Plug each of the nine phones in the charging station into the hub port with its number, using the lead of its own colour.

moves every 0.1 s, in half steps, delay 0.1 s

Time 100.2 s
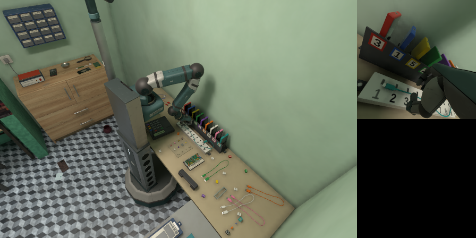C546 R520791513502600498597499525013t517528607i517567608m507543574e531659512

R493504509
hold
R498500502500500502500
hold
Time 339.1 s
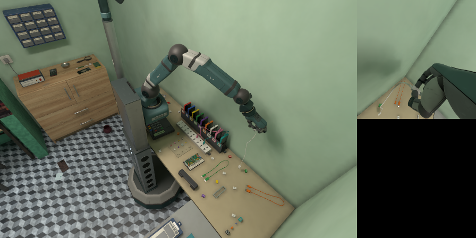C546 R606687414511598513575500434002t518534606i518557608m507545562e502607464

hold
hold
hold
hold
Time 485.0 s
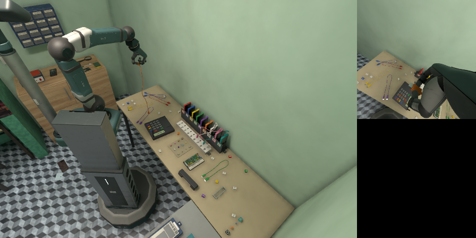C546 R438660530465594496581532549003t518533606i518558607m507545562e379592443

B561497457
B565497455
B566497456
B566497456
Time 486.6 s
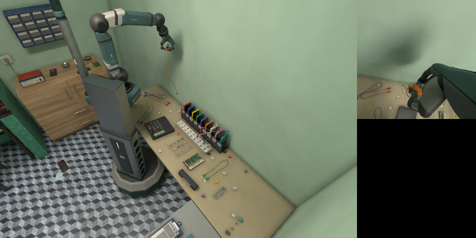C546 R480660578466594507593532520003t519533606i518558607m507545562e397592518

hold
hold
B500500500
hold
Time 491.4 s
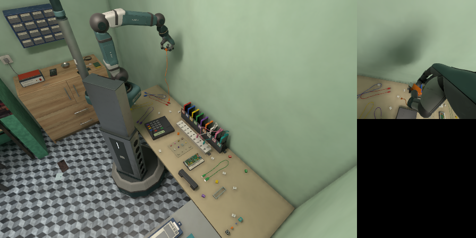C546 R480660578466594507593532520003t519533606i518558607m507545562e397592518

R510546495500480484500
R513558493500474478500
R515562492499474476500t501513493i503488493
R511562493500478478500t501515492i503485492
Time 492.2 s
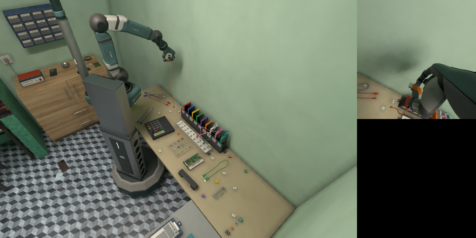C546 R484682575488599499589511545003t518534605i519558608m507545562e396592517

R500532500501496494500t502509495i502490494
R500530496t501509496i500489494
R501528494500498496500i497489493m500500501
R505528491
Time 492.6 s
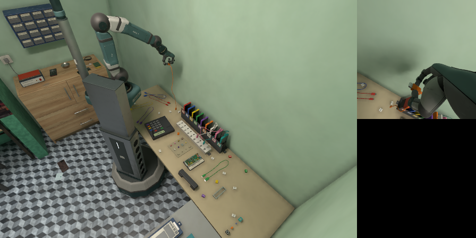C546 R484688575492600499588507547003t518534605i520559608m507545562e398592518

R509524489498500498500
R511524487
R514524482496502500500
R518530476496504500500
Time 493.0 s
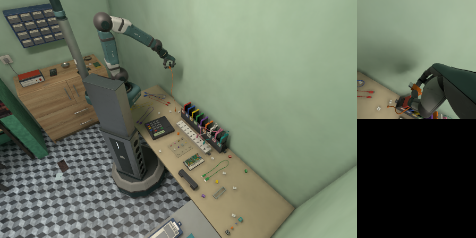C546 R486694573493600498588507547003t519534606i518559608m507546563e401592520

R521536470494504501500
R525540465494504501500
R528544463494504501500t501511494i502488493
R530548461492504501500t502513493i503486492
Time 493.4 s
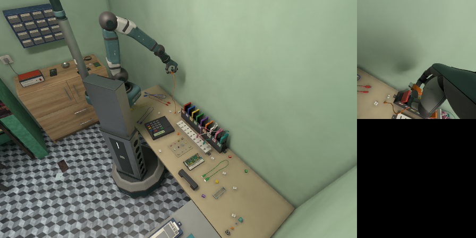C546 R491704565492599494589510544003t519534606i518559608m507546563e410592525

R530550459492502499500t502516491i504484489
R531550454493500495500t502518490i504482488
R533554450491498491500t502520488i505480486
R538558444491496487500t502522487i505478485
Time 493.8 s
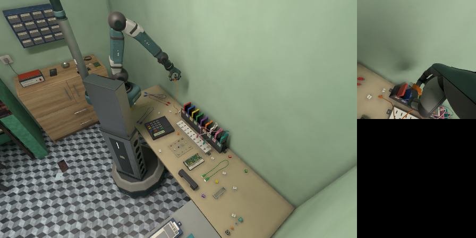C546 R497713557494599489590510543003t519534605i518558608m507546563e418593527

R542562437488494483500
R541562435486492479500
R543562433484490478500
R543562433481490476500
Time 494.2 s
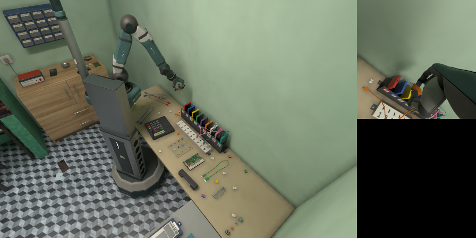C546 R506727544507598480588503547002t519534605i518558608m507546563e433597529

R543564435481490476500
R543564435480490478500
R541564435478490478500
R539568436478492478500
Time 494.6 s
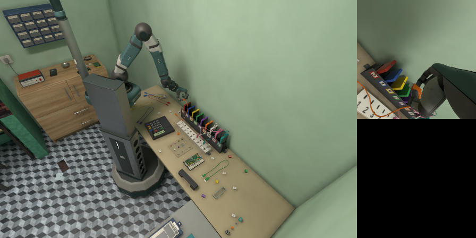C546 R516741530524591467585497553002t519534605i518558608m507546563e452606527

R536572440478492480500
R530576445478494484500
R527580447478494486500
R525582449478496486500
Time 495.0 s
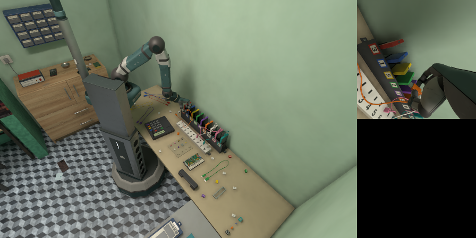C546 R524757517537581454581496558002t519534605i518558608m507546563e470623522

R523584451480496486500
R523584453481496488500
R521584456481496488500
R520580460481496490500
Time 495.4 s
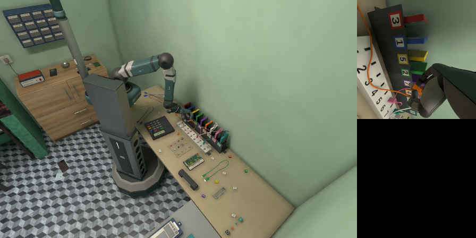C546 R529775506546569444579498561002t519534605i518558608m507546563e483645516

R519574468485498492500
R516562484491498495500
R514552501496498498500
R513540507498496498500
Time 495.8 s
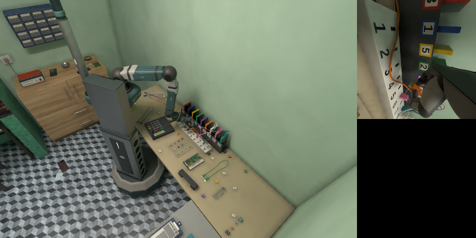C546 R534791500550561439578500563002t519534605i518558608m507546563e489667512

R509532509t502518490i505481487m500500499
R505520508t501514493i503484490
R504510504t501510495i503488492
Rt500508496i502489493
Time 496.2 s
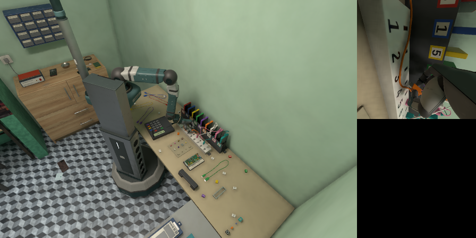C546 R535796501551561439577499564003t519534606i519558608m507546562e489672513

hold
hold
hold
hold
R502504500i502490494m500500501
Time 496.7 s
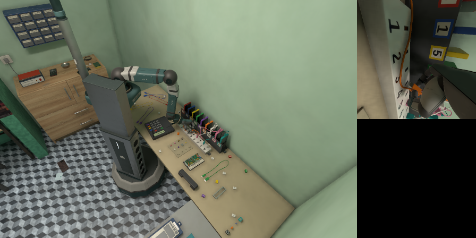C546 R535796501551561439577499564003t519534606i518558608m507545562e489672513

R504508500502500500500t501507497
R502510500i502491495
R500508500
R498504500t500507497
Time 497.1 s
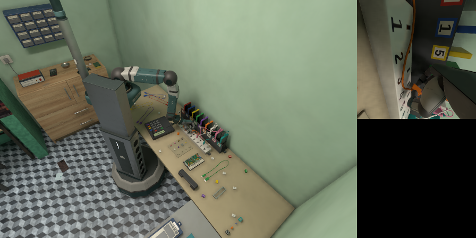C546 R536798501551561440577499564004t519533606i518558608m507546563e489674513

R496504500
R492504503t501508496i502490494
R490504503t501510495i502488493
R490504501t501512494i502487492
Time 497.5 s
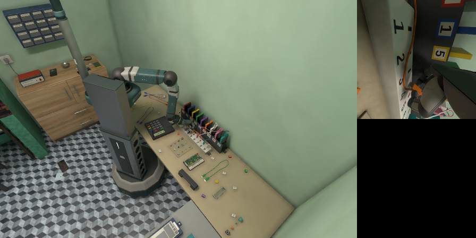C546 R535798502551561440577499564004t519533606i519558608m507546563e489674513

R490504501t501513493i503486491
Rt502515492i503484490
Rt502516491i501483489
Ri503484490
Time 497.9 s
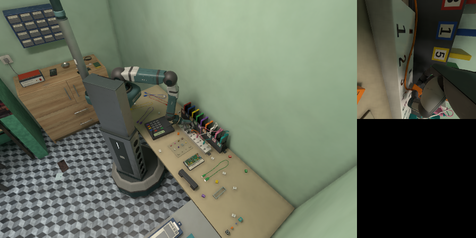C546 R534798502551561440577499564003t518534606i518558607m507546563e489675513

hold
Ri503484490
R494502503504502500500
R494502505506504499500
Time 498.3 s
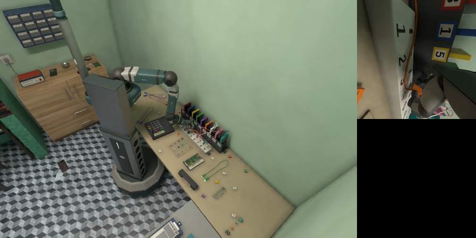C546 R534798502551561440577498564003t518534606i519558607m507546563e489675513

R495502507508504499500
R495502507508504499500
R493502507508504499500
R491504509508504499500
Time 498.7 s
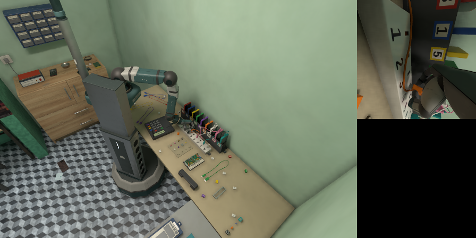C546 R534798502550564442579494561003t517534606i519558607m507546563e489675513

R491504509508504499500
R489504509508502499500
hold
R490504505502500502500
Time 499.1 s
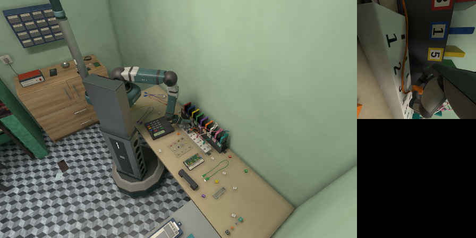C546 R533798504550566444580489559003t515534606i518559608m507546563e489675513

hold
hold
hold
R492506505t506519489i504481487
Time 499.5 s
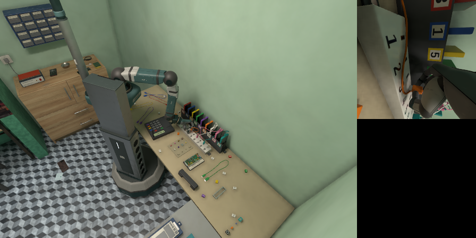C546 R533798504550566444580489559003t516534606i518559608m507546563e489675513

R494506503502502502500t506519488
R494508503513508511500
R494508503522512516500
R492508505505502506500
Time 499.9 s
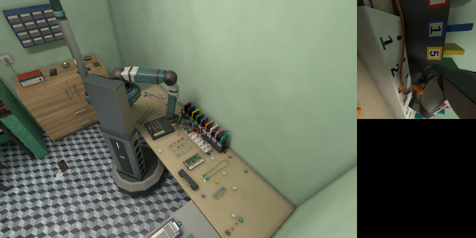C546 R533798503545572447583489555003t516534606i518559608m507546563e489674513

R491510507483490492500
R491510507479486492500t504519487
R492512505486490497500
R494512503498498500500
